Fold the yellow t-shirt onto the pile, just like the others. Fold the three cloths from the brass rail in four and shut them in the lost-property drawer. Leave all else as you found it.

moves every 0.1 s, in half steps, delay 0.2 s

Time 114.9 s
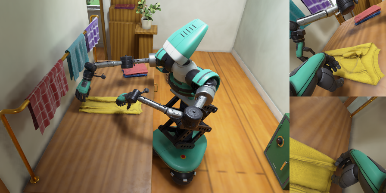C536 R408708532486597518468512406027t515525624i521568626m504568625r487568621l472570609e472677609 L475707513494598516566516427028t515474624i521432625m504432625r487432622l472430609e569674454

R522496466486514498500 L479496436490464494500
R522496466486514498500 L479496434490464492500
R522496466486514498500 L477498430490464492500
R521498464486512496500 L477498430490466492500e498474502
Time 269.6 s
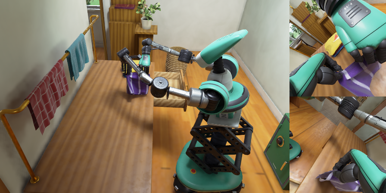C536 R510680573500600500490500401000t514538625i521550626m504551626r487548622l472549609e583664615 L478679577500600500490500401000t516458624i524448626m503448624r488453622l473451610e527657497

hold
hold
B498497500
B493490499
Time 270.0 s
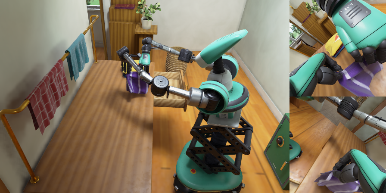C536 R510680573500600500490500401000t514538625i521550626m504551626r487548622l472549609e583664614 L478678577500600500490500401000t516458624i524448626m503448624r488453622l473451610e527656497

L502500500 B485479498
B478469496
B472461495
B470457495
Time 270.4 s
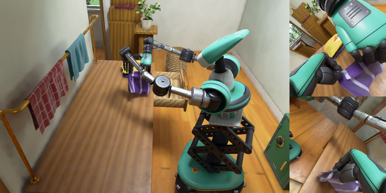C536 R517680577501600500489500401000t514538625i521550626m504551626r487548622l472549609e591664619 L485679581501600500489500401000t516458624i524448626m503448624r488453622l473451610e535657502

B469456496
B471458496
B475464496
B481473497
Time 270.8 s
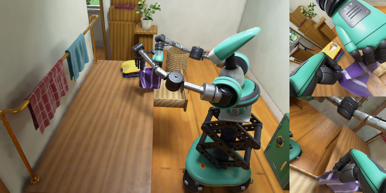C536 R538680590500600500488500401000t514538625i521550626m504551626r487548622l472549609e611664629 L506678594500600500488500401000t516458624i524448626m503448624r488453622l473451610e554657513

B488484498
hold
hold
hold
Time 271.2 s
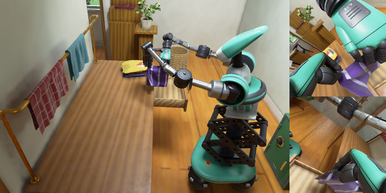C536 R548679595500600500487500401000t514538625i521550626m504551626r487548622l472549609e621664634 L516678600500600500487500401000t516458624i524448626m503448624r488453622l473451610e562657518

hold
R506496502
hold
hold
